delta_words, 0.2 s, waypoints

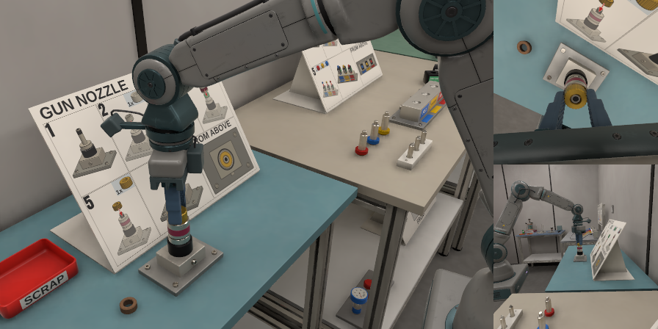R -111 428 582, -1 100 0, 4 0 100, 30. Camera 547, 0 51 86, 100 0 0

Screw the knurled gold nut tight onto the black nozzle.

R up 1 open 10
